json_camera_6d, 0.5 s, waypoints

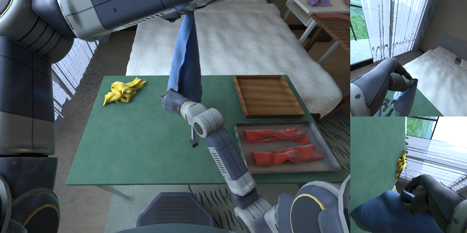R 4 -72 636, 12 -44 89, -99 -12 8, 36, tips 15 21 124, 23 72 125, 6 72 125, -10 40 66, -21 39 60. L 30 -281 399, 36 -21 91, 88 39 -26, 0, tips 17 -38 125, 17 -51 126, 6 -45 62, -10 -43 56, -22 -42 51. Base. Head 0 57. Camera 1452, 0 -56 -83
{"right": {"position": [0.004, -0.072, 0.636], "rotation": [-0.070, 0.892, 0.446, -0.990, -0.118, 0.080], "gripper": 0.036, "thumb": [0.015, 0.021, 0.124], "index": [0.023, 0.072, 0.125], "middle": [0.006, 0.072, 0.125], "ring": [-0.010, 0.040, 0.066], "little": [-0.021, 0.039, 0.060]}, "left": {"position": [0.030, -0.281, 0.399], "rotation": [0.296, -0.899, -0.323, 0.883, 0.387, -0.265], "gripper": 0.000, "thumb": [0.017, -0.038, 0.125], "index": [0.017, -0.051, 0.126], "middle": [0.006, -0.045, 0.062], "ring": [-0.010, -0.043, 0.056], "little": [-0.022, -0.042, 0.051]}, "base": [0.000, 0.000, 0.000], "head": [-0.001, 0.999]}

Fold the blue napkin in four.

{"right": {"position": [0.004, -0.073, 0.638], "rotation": [-0.070, 0.892, 0.446, -0.990, -0.118, 0.080], "gripper": 0.022, "thumb": [0.015, 0.029, 0.124], "index": [0.023, 0.063, 0.125], "middle": [0.006, 0.065, 0.125], "ring": [-0.010, 0.040, 0.066], "little": [-0.021, 0.039, 0.059]}, "left": {"position": [0.030, -0.281, 0.399], "rotation": [0.296, -0.899, -0.324, 0.883, 0.386, -0.265], "gripper": 0.000, "thumb": [0.018, -0.064, 0.114], "index": [0.021, -0.027, 0.114], "middle": [0.006, -0.045, 0.063], "ring": [-0.010, -0.043, 0.056], "little": [-0.022, -0.042, 0.051]}, "base": [0.000, 0.000, 0.000], "head": [-0.001, 0.998]}
